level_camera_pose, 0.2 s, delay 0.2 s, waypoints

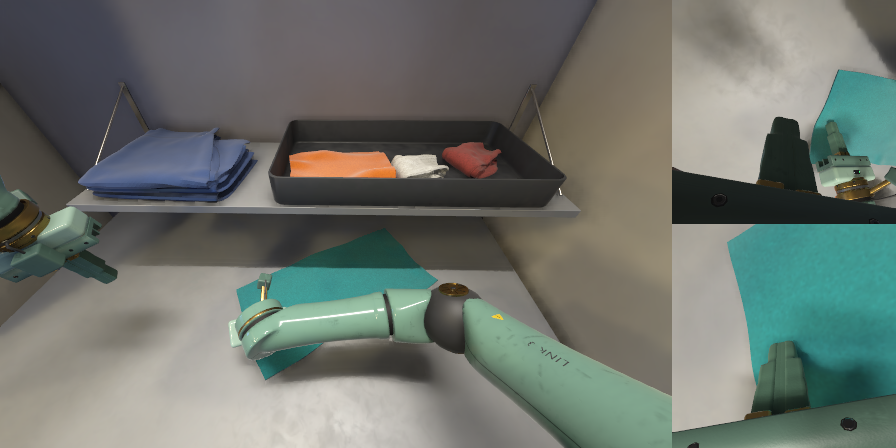R -185 562 256, -34 84 42, 91 19 37, 0. L -397 350 247, 18 97 13, 85 -22 48, 0. Base. Head 0 43. Camera 581, 0 68 73, 100 0 0
R454641314466584542591519537000 L401587312518597513585478548000 B500500500 E500500

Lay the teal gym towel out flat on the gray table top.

R448641305465585540591519538000
